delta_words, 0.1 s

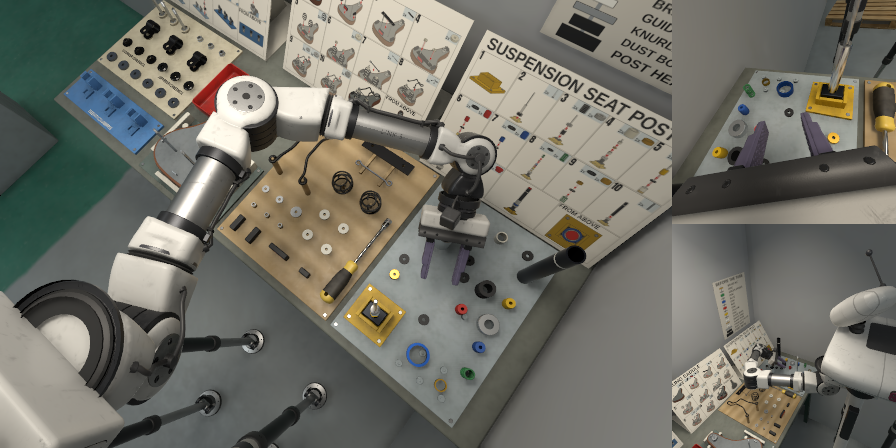R 128 687 119, -18 59 -78, -97 0 23, 46. Base. Camera 790, -9 95 31, 100 9 0

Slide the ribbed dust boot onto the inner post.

R right 49 down 3 near 7 tipaway 4 ccw 8 tipright 1
